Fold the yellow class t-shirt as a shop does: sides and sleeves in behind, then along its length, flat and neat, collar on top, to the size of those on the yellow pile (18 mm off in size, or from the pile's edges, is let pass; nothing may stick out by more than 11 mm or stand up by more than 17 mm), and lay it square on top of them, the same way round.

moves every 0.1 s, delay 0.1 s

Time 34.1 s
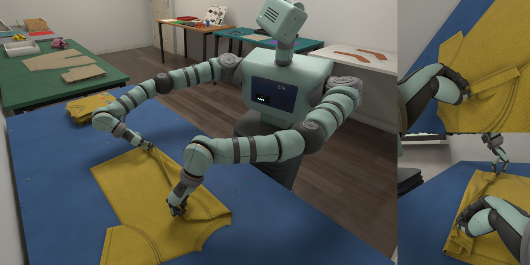C535 R446637425555571544557506418000t512539602i518546604m504547605e460589471 L483638348516598513577480561000t514464603i519453605m504456603e569584365

hold
hold
R504498502
R505498503
hold
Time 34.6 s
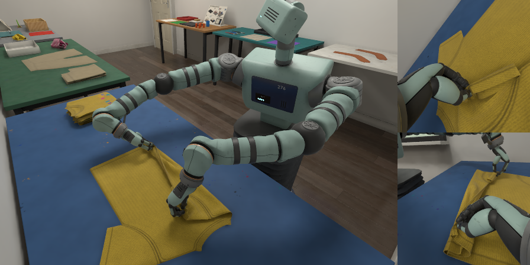C535 R447637426555571544557506418000t512539602i518546604m504547605e460589472 L483638348516598513577480561000t514464603i519453605m504456603e569584365

R504497502
L502498501
hold
L502497501
R504495501 L503493502
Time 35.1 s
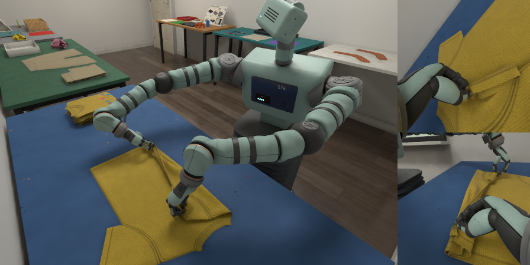C535 R447637426555571544557506418000t512539602i518546604m504547605e460589473 L483638348516598513577480561000t514464603i519453605m504456603e569584365

R505492501 L505489503
R505491502499500501500 L507486504499500501500
R505491502 L508485504
R505490502 L508484505500500501500
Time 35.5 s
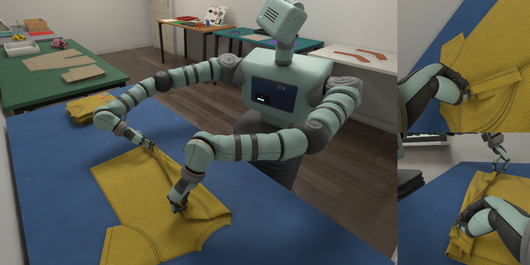C535 R447635426555571544557506418000t512539602i518546604m504547605e459587475 L484634349515598512577481561000t514464603i519453605m504456603e571582363

R506490502499500501500 L507483506500500501500
R506490503 L508483505499500501500
R506491503 L509484506499500501500
R506491503499500501500 L510485507499500501500
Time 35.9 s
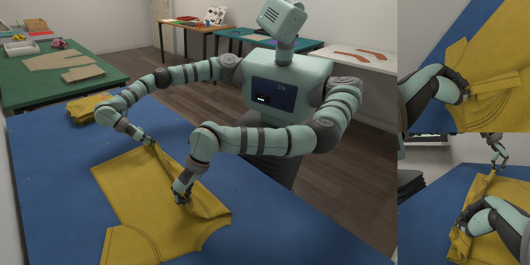C535 R449631426554572543557506418000t512539602i518546604m504547605e458585479 L487627351514598511577483561000t514464603i519453605m504456603e574579360

R507492503 L510485507499500501500e506490495
R507494504499500501500 L511487508499500501500
R507496504 L511488508499500502500
R508497505 L513491509
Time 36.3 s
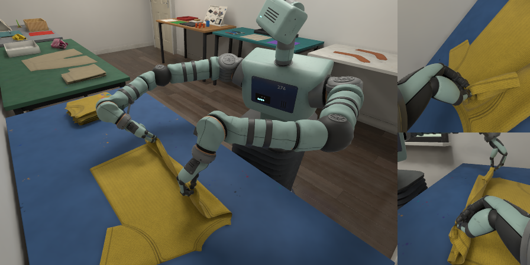C535 R451629428553574542557506418000t512539602i518546604m504547605e457583485 L491621355511599509577486562000t514464603i519453605m504456603e580574356

R509498506499501501500 L515492511500500501500
R511500508 L517493513
R513501509 L519493515499500501500
R513501510 L520493516
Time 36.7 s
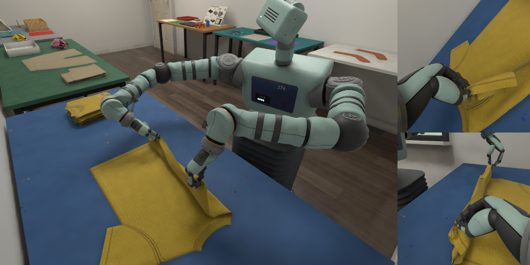C535 R455629431552575541557505418000t512539602i518546604m504547605e456583492 L498619360509599508577488562000t514464603i519453605m504456603e586571352

R514502510499500501500 L520494516
R514503510 L519495515500500501500
R512502509 L518495513499500501500
R509502507500500501500 L514496510
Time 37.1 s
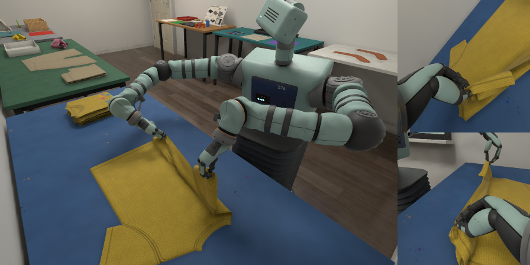C535 R460631435551576540557505418000t512539602i518546604m504547605e456583499 L506617366507600506578490562000t514464603i519453605m504456603e591568350

R507502504 L510497507500500500500
L504499503
R501500499500500499500 L499500499
R498500497 L495500495
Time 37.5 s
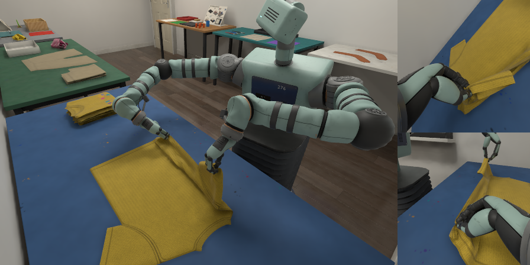C535 R462632436551576540557506418000t512539602i518546604m504547605e456583500 L508616369507600506578491562000t514464603i519453605m504456603e592567350

R495499496501500499500 L491501491501500499500
R494499495 L488502489
R493499494501500499500 L487503488501500499500
R493499493501500499500 L486503487
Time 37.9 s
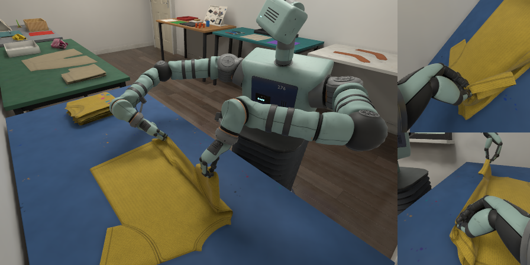C535 R460633434552575541557505418000t512539602i518546604m504547605e456584497 L504617365509599507578489562000t514464603i519453605m504456603e590569351

R493499493501500499500 L485503488
R493499493501500499500 L485503488500500500500
R493499493501500499500 L486504488
R495500494 L488505489501500499500
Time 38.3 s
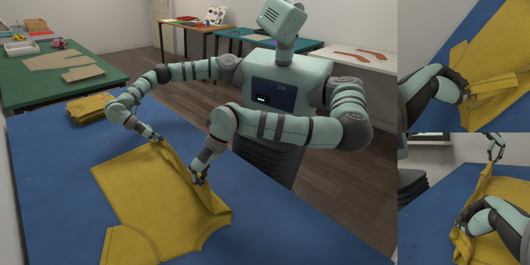C535 R455633431554573542557505418000t512539602i518546604m504547605e456586488 L496620359510599508577487562000t514464603i519453605m504456603e583573354

R496499495501500500500 L490505491
R496499496501500499500 L492505492
R497500497 L493505493500500500500
R498501497501500500500 L494507494501500499500
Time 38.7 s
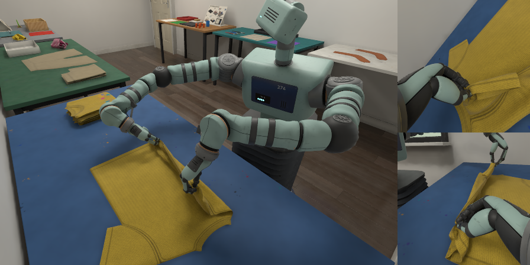C535 R452633428555571543557505418000t512539602i518546604m504547605e457586483 L491623355511599509577485562000t514464603i519453605m504456603e579575356

R498501497501500500500 L494508494501500499500
R498501497501500499500 L494508495
R498502497 L495509495501500499500
R499501497 L496510496
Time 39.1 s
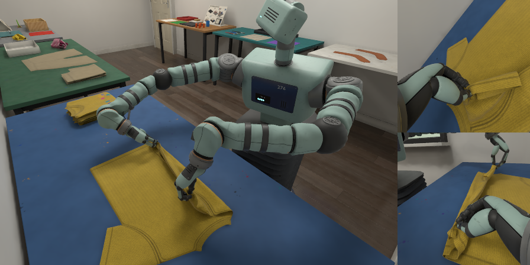C535 R450635427556570544557506418000t512539602i518546604m504547605e458588478 L488627352513599511577483562000t514464603i519453605m504456603e575578359

R500501498500500500500 L497509496
R500501498501500499500 L497509496500500500500
R500501498 L497509496500500499500
R500501499 L497508497
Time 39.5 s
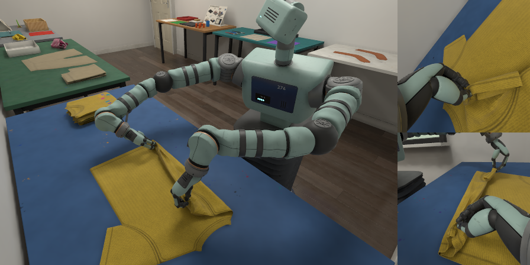C535 R449636425557569545557506418000t512539602i518546604m504547605e459589473 L486632350515598512577481561000t514464603i519453605m504456603e572581362

R500501499 L498508498501500500500
R501501499 L499507498
R502501499501500500500 L499506498500500500500
L500503499
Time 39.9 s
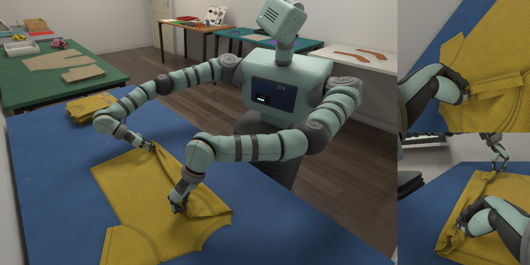C535 R447638425557569545557506418000t512539602i518546604m504547605e461590469 L484636349516598513577480561000t514464603i519453605m504456603e570584364

hold
L502498501500500500500
hold
hold
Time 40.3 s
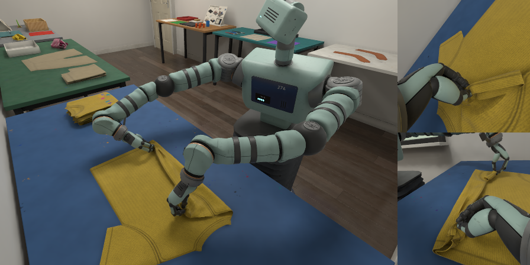C535 R447638424557568545557507418000t512539602i518546604m504547605e461590468 L483637349516598513577479561000t514464603i519453605m504456603e569584365

hold
R502498501 L501499500
R501498501499500500500 L500499499
R501498500499500501500 L499499498
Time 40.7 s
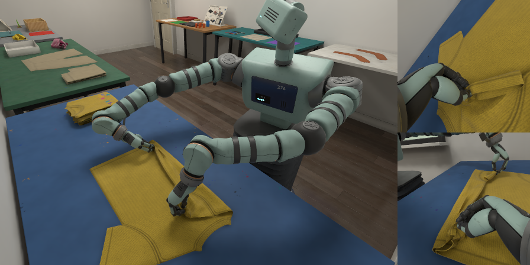C535 R447638424557569545557506418000t512539602i518546604m504547605e462590467 L483637348516598513576479561000t514464603i519453605m504456603e569584365

R501497499499500502500 L498499498
R501497500499500502500 L499499498
R501498501499500501500 L500499499
Rt503511494i499492496m499497497 L501499500t501486493i498511495m500500499
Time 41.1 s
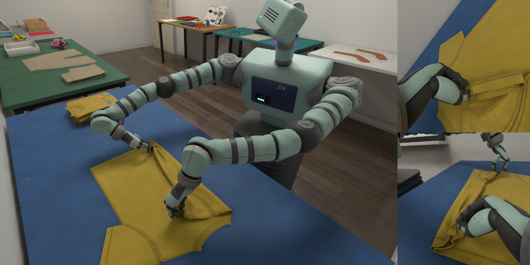C535 R445638423556570544557506418000t512539602i518546604m504547605e463591464 L481638347516598513576479561000t514464603i519453605m504456603e567584367

Rt501492501i499506500m499508500 Lt499505500i499495500m499489502
Rt501478503i500516501m499513500 Lt499519502i499485500m499481502
Rt502475503i500518501m500515501 Lt499523502i500482500m500482502
Ri500514501m500511501 Lm500488501
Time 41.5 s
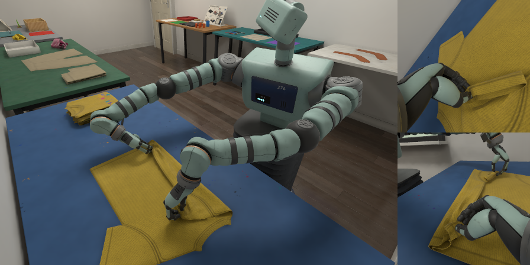C535 R445638423556570544557506418014t513528603i518555605m503556605e463591464 L481638347516598513577479561015t513472604i517446605m503444605e566584368

Rt500491500i500506500 Lt500509500i500494500m500495500
Ri500501500m500502500 Lt500502500m500499500
hold
hold
hold
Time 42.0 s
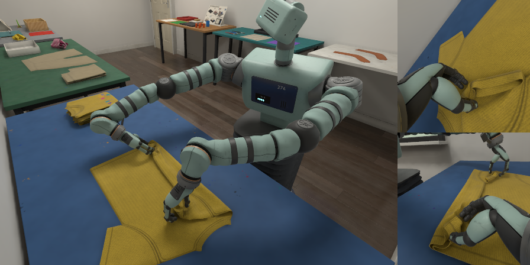C535 R445638423556570544557506418036t513515604i518564605m503564605e463591464 L481638347516598513577479561036t512485605i518436605m503436605e566584367

R504497502 L502498500
L501498499
R503497503 L500498499
hold
R504498503 L501498500
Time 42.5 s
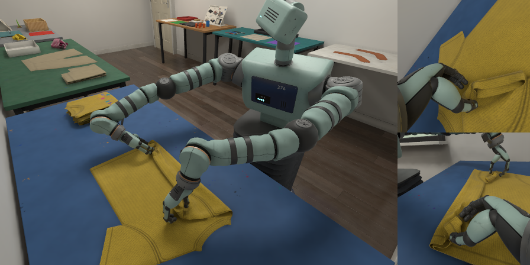C535 R444638424556570544557506418036t513515604i518564605m503564605e463591463 L481638346516598513576479561036t512485605i518436605m503436605e565584369

R504498503 L501498500
L500498500
R504498503
R503498503 L501498499
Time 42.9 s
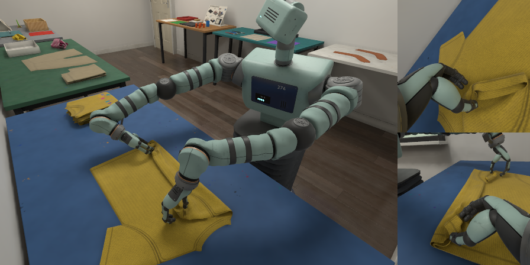C535 R444638424556570544557506418036t513515604i518564605m503564605e463591463 L480638346516598513577479561036t512485605i518436605m503436605e564584370

R503497503 L501498499
R504497503 L501498500
L501497500
hold
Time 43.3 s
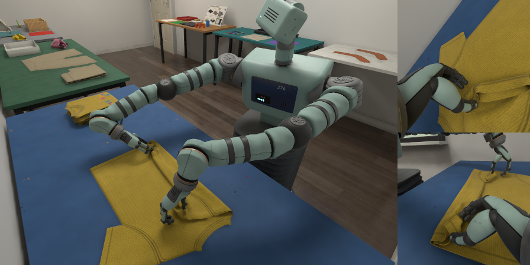C535 R444638425556570544557506418036t513515604i518564605m503564605e464591462 L479638345516598513577479561036t512485605i518436605m503436605e562584372

L503498501
hold
hold
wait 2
L504498501
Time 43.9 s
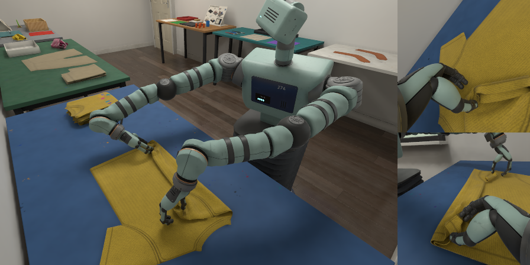C535 R444638425556570544557506418036t513515604i518564605m503564605e464591462 L479638345516598513577479561036t512485605i518436605m503436605e562584372

L505498501
hold
hold
hold
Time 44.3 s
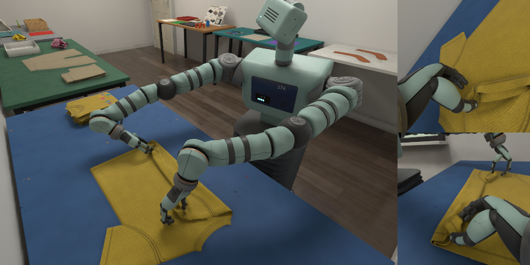C535 R444638425556570544557506418036t513515604i518564605m503564605e464591462 L479638345516598513577479561036t512485605i518436605m503436605e563584371

R504495503499500502500 L503498502499500502500
R504492502497500503500 L503498502497500503500
R504490502497500504500 L502498503497500504500
R504490502497500504500 L502499502497500505500
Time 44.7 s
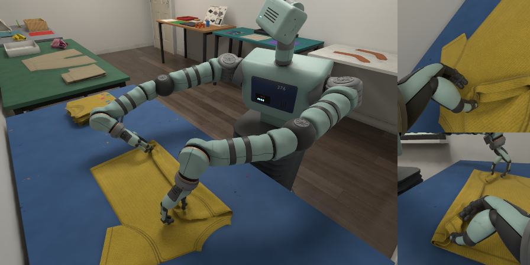C535 R444636425553574542557506418036t513515604i518564605m503564605e460588470 L479638345512599510577484562036t512485605i518436605m503436605e566585368

R504489501496500504500 L502500502496500505500
R504489501496500505500 L501500502495500506500
R503489502495500505500 L500499502496500506500
R503490502495500505500 L500498502497500505500e502499497
